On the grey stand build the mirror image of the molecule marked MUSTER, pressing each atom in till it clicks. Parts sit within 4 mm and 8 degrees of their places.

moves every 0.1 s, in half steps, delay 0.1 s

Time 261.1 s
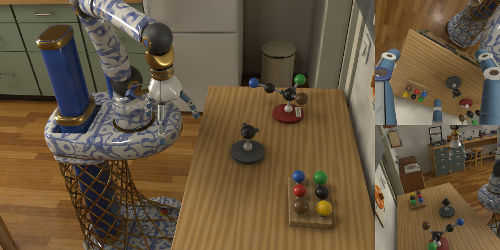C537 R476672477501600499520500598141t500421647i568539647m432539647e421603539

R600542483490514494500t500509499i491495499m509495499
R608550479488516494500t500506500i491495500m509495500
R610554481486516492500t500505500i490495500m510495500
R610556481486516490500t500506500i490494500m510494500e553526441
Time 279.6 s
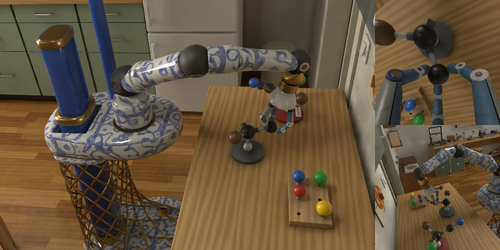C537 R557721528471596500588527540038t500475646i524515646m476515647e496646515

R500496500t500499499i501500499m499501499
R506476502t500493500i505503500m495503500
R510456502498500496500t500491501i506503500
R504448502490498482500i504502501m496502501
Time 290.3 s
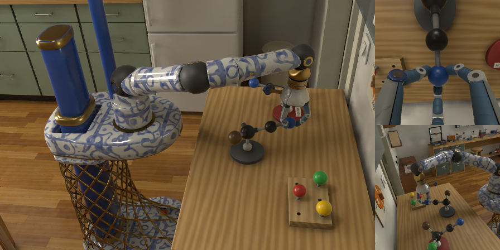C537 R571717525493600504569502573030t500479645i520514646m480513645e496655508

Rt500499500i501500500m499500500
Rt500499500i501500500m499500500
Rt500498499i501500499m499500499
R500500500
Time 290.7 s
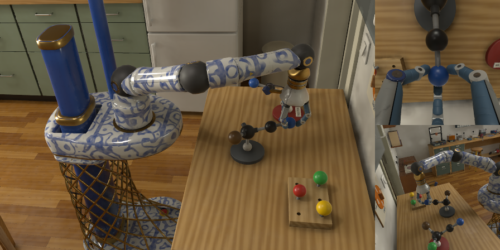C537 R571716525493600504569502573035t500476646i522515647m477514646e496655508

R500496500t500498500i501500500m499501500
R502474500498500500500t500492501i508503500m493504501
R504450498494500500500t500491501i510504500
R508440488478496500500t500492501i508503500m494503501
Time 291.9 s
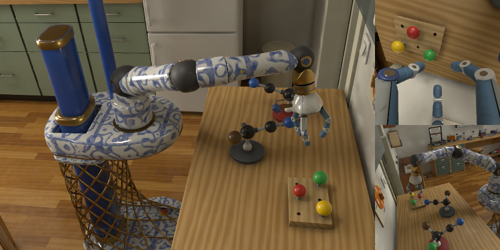C537 R580710492518597484546506588055t500465646i531518646m470518647e490651504

R499568426528476470500e433556427
R499556448524482474500e451538451
R500540468518488480500e468524470
R500522484
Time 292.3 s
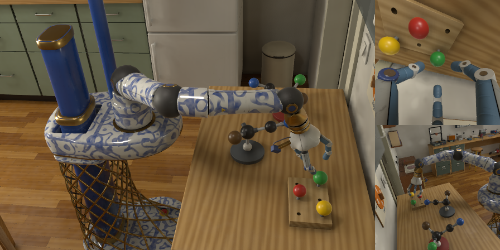C537 R581722479539592505531482593055t500465646i531518646m470518647e477661489

hold
hold
hold
R510524506e510500506
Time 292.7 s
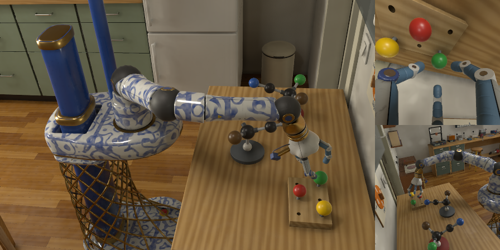C537 R581724478541591507529479593055t500465646i531518646m470518647e475663488

R520546510502498500500e522502514
R524552510e528506518
R520546508500500498500t500502500i498499500m502499500
R516536506t500504500i496497500m504497500
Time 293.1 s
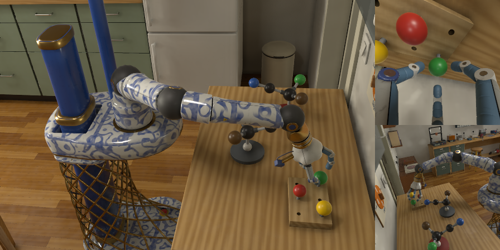C537 R585733480541591509528478593055t500465646i531518646m470518647e479664490

R512526504t500504500
R506512500t500504500i496497500m504498500e510500506
Rt500504500i496498500m504498500e504494504
Rt500504500i496498500m504498500
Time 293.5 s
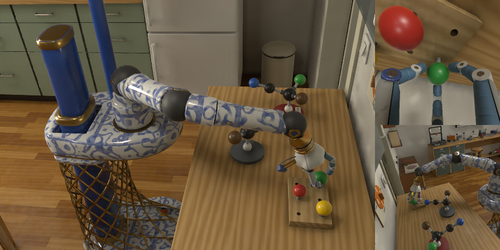C537 R587737480542590508529478593045t500470646i527515646m474515646e482666491

Rt500504500i496498500m504498500
Rt500504500i496498500m504498500
Rt500507498i491495497m509495497
R500492500t500521490i474484485m527484484
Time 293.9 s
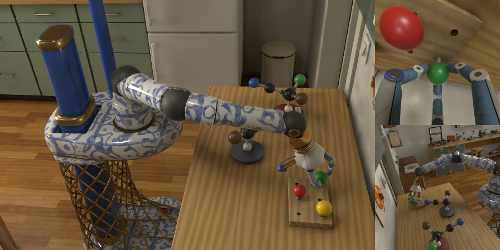C537 R587737480542590508528478593039t500473647i524514647m476514647e482666491

R500476500t500533480i460477469m540477468
R500462502496498498500t500536478i458475465m542476464
R498454502492492494500
R492446504482486488500t500534479m541475465
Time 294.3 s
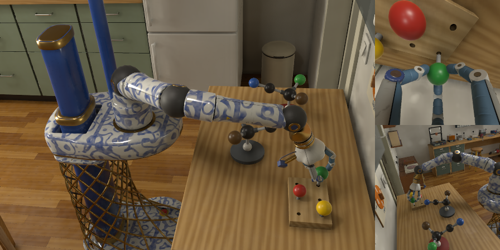C537 R587732481543590507527480594035t500475645i523514646m479514646e482664491

R484434510472478482500
R468428526466474480500
R451432541462476484500
R435440553460478489500
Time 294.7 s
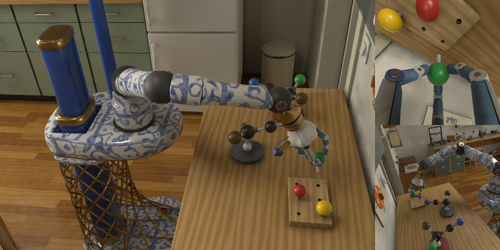C537 R583717484553584495510499599035t500475645i523514646m479514646e472651491

R427448561460478493500
R421456567460480499500
R419460571462482502500
R417464575462484506500
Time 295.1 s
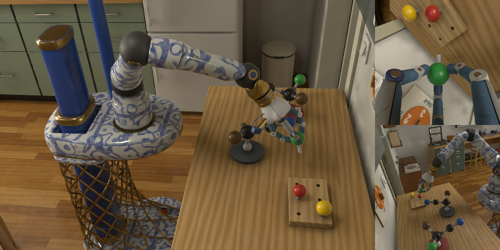C537 R567706498559578479495529595035t500475645i523514646m479514646e458626502

R417466577462484508500
R419470579464484512500
R419476583464486514500
R423484587464486518500
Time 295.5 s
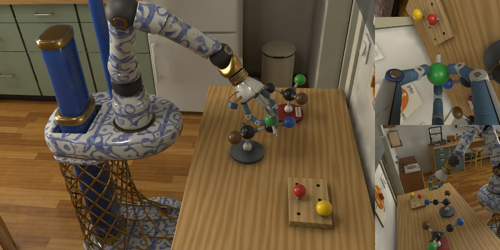C537 R550699514557574465481553583035t500475645i523514646m479514646e448608525

R427496589464486522500e475468612
R435508589464484524500e489484588
R443516589466482528500e497490606
R455526589466482530500e500502656
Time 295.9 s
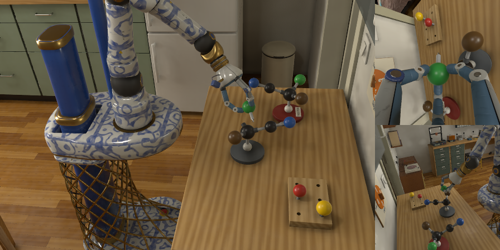C537 R535699533551572452463568563035t500476645i523514646m479514646e444600550

R465536586466480532500e504520678
R477544580468478536500
R485552568471478540500
R491554560473478540500
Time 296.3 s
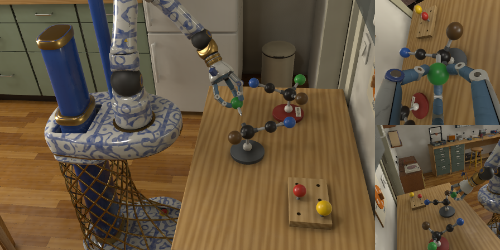C537 R528707550540570441437568538035t500476645i523514646m479514646e445604583

R495552550475476540500
R498544536480480534500
R502534520488486526500
R502520508494490516500
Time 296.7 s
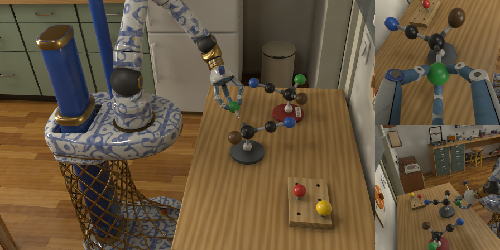C537 R527717559531569434417553516035t500476645i523514646m479514646e454612599

Rt500533480i458476465m540474465
R500500500
R500498500502500500500
hold
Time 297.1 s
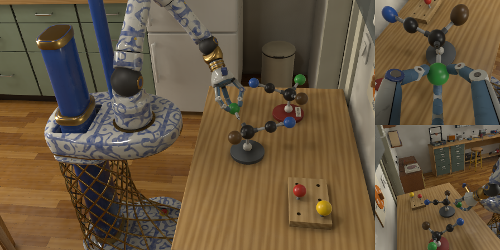C537 R527719560530569434414549512035t500475645i522514646m478513646e456614601

hold
hold
R504498492504496500500
R508496482508492500500
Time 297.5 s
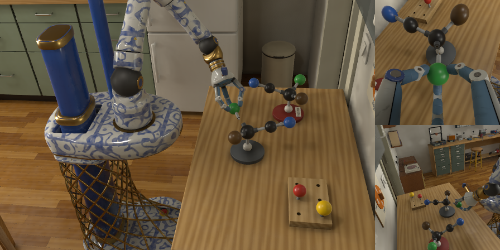C537 R528719560530570435414549512035t500475645i522514646m478513646e456614600

R508496478508492500500
R506500482506494500500
R506502486
R504504486e500506508
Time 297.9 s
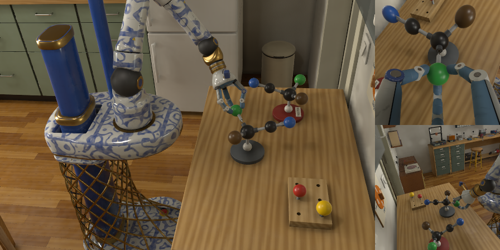C537 R529719556534573441413549510035t500475645i522514646m478513646e456611596

R504504488e502508510
R504504488
R504504486
R506504488
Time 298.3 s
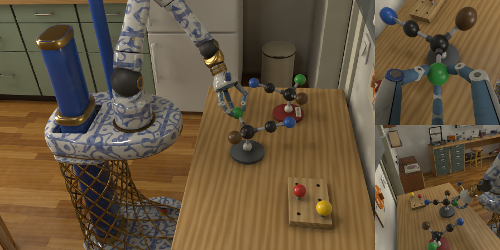C537 R530720553534573440413549510035t500475645i522514646m478513646e457612597

R506506488
R508508484i460475466
R506506484t500533479i460475467m542476465
hold
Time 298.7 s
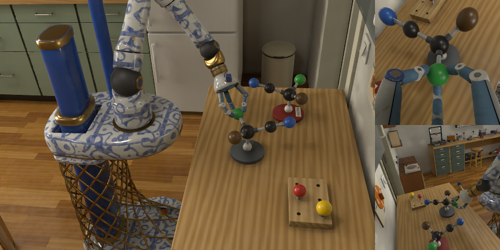C537 R530720552534573441413549510035t500476645i521514645m477513646e458612597

R504504492
R500502498
R500500502
R498498504
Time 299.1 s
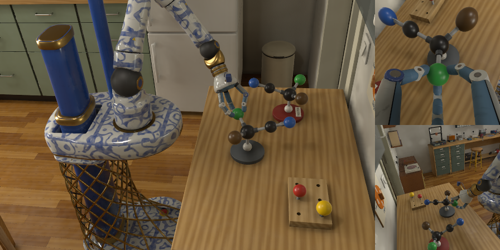C537 R530720552534573441413548510035t500475645i522514645m478513646e458612597

hold
hold
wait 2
Rt500518492i476486487m524486487
R502500500t500501500i499500500m501500500
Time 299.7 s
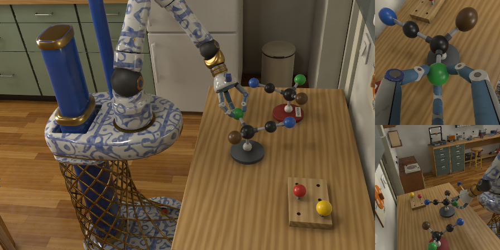C537 R530720552534573441413549510035t500475645i522514645m478513646e457612597

Rt500499500i501500500m499500500
Rt500499500i501500500m499500500
Rt500499500m499500500
hold
R498498500t500498500i500500499m499500500
R492484512t500493500i505502500m493503500
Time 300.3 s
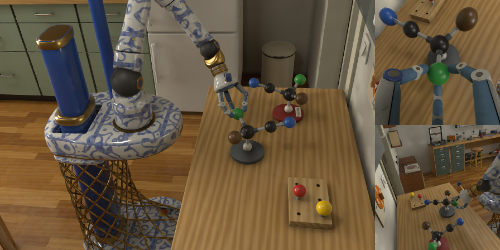C537 R530720553534573440413549510041t500473645i525516646m476515646e458612597

R486468524502498500500t500495500i503501500m496502500
R480446528508496500500t500491501i508503501m493504500
R480430526514494502500t500489501i510505501m491505500
R484418518506498502500t500491501
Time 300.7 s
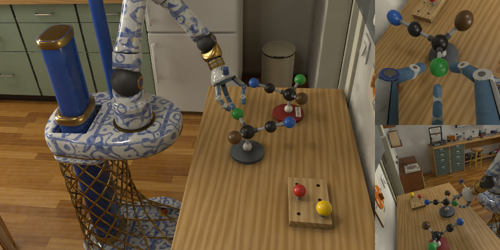C537 R528713557535574443413549510051t500466646i528517646m471517646e451607589

R492416510494504500500
R498430508490506500500
R502452504490504500500
R502474502
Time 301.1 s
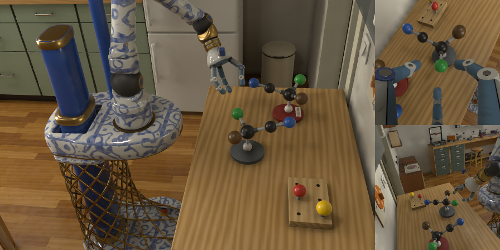C537 R526697560535574443413548510069t500458647i537521647m463521646e445601571

hold
hold
hold
hold
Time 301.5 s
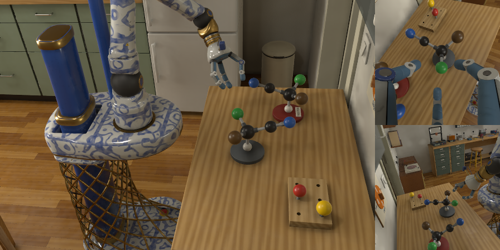C537 R526693560534573441413549510069t500458647i537522647m463521646e444601570

hold
hold
hold
hold
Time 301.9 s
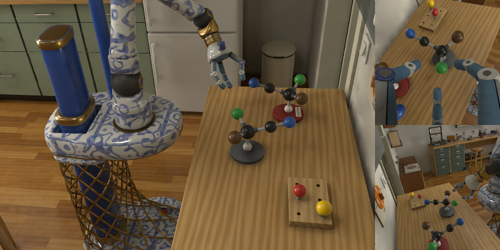C537 R526693560534573441413549510069t500458647i537522647m463521646e444601570

hold
hold
hold
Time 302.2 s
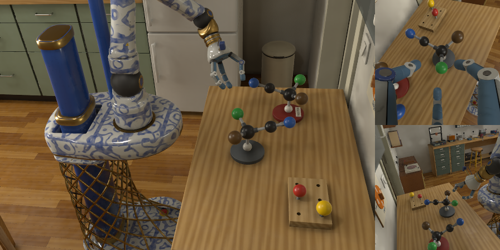C537 R526693560534573441413549510069t500458647i537522647m463521646e444601570

hold
hold
hold
hold
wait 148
done
